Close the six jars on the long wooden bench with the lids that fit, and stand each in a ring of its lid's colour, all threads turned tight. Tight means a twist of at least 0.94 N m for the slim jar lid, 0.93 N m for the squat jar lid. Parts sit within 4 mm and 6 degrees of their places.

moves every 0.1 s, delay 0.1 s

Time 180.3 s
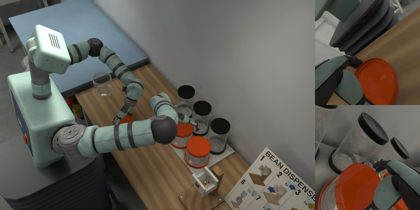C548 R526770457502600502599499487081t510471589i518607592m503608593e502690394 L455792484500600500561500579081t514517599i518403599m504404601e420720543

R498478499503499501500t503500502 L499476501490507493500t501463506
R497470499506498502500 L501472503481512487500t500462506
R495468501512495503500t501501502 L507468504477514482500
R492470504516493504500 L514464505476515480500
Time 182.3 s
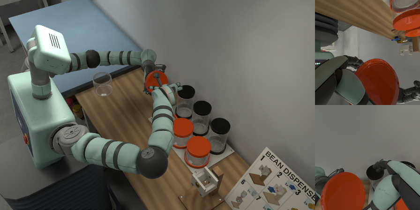C548 R504721476453551572588526539081t513471591i518607592m503608593e493687361 L497726487547452426549445567081t513518599i518405600m504405602e414738543

R496501503 L501496495
L499498498499500500500
hold
hold
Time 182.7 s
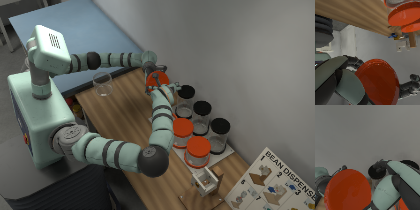C548 R503721477453551572588526539081t513471591i518607592m503608593e494687363 L498725485547449428547445569081t512518599i519405600m504405602e415739541

hold
hold
Lt502463506i498525505
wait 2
R494500505498501499500
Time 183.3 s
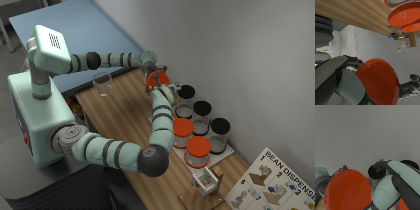C548 R503721477453551572588526539081t513471591i518607592m503608593e494687363 L498725485547449428547445569081t514518599i518405600m503405602e415739541

R491503511497501497500
R489506515497501497500e507497519
R488508517498502498500e508499521
R489508515e507501519 Lt499464505m501518502
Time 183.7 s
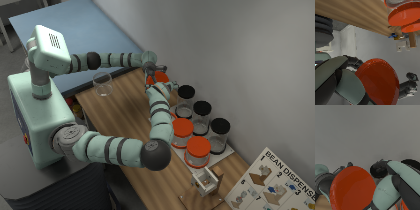C548 R500724482456555571590525536081t513471591i518607592m503608593e495686367 L498725485547449428547445569081t514518600i517405600m503405602e415739541

R492505510500500499500e505502514
R495502504e503503508
Lt498465505i500526505m501519502
hold
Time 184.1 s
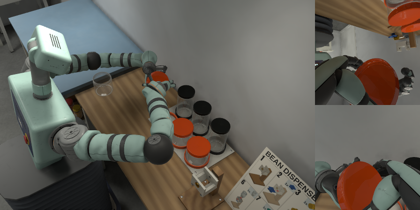C548 R497727486457556571590524536081t513471591i518607592m503608593e497687372 L498725485547449428547445569081t514517600i518404599m504404602e415740542

R499498500
Rt500502502i500498501m500498502
Rt500504504i500496503m500495504
Rt500504504
